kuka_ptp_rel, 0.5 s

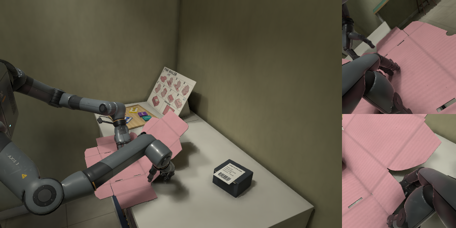R joints 27 38 -19 85 65 -73 4, 608 -223 34, -30 27 -91, 90 41 -17, 45, tips 17 16 123, 26 78 124, 6 78 125, -15 77 121. L joints 37 36 -48 98 75 -63 -40, 522 13 16, 2 -4 -100, -2 100 -4, 96, tips 17 13 122, 29 -106 124, 6 -107 125, -18 -107 121. Torso joints 631. Base. Camera 326 -946 681, 39 82 -42, 91 -41 3

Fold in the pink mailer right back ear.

R: PTP_REL {A1 -19.36, A2 -1.33, A3 2.37, A4 26.91, A5 -23.35, A6 9.64, A7 25.22}
L: PTP_REL {A1 -0.01, A2 0.01, A3 0.07, A4 -0.17, A5 0.17, A6 0.01, A7 -0.22}
L: SET_middle({middle_x 0.0, middle_y -1.0, middle_z -0.8})
